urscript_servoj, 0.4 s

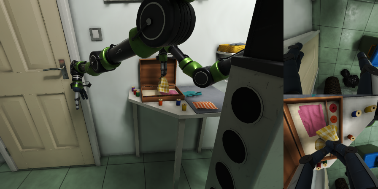R joints -34 47 81 -18 -100 -153, 615 108 956, -14 -1 -99, -99 1 14, 0, tips 0 -4 144, 12 -3 145, -12 4 148. L joints 42 64 22 -28 -115 -47, 530 683 818, 0 0 -100, -100 0 0, 126, tips 0 75 145, 12 -74 147, -12 -74 147. Torso joints 494. Base. Camera -313 316 1200, 92 -5 -39, -7 -100 -4
servoj([-0.5896, 0.8200, 1.4178, -0.3170, -1.7540, -2.6774]) # right
rq_move(255) # right
set_thumb([0.000, -0.004, 0.144]) # right
set_index([0.012, -0.003, 0.145]) # right
set_middle([-0.012, 0.004, 0.148]) # right
servoj([0.7268, 1.1218, 0.3757, -0.4904, -2.0080, -0.8196]) # left
rq_move(0) # left
set_thumb([0.000, 0.075, 0.145]) # left
set_index([0.012, -0.074, 0.147]) # left
set_middle([-0.012, -0.074, 0.147]) # left
set_torso([0.494])
set_base([0.000, 0.000, 0.0000])

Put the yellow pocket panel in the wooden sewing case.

servoj([-0.6476, 0.9304, 1.1762, -0.2466, -1.7869, -2.5763]) # right
set_thumb([0.000, 0.023, 0.126]) # right
set_index([0.012, -0.023, 0.133]) # right
set_middle([-0.012, -0.022, 0.133]) # right
servoj([0.7267, 1.1216, 0.3765, -0.4903, -2.0086, -0.8199]) # left
set_base([0.000, 0.000, 0.0004])
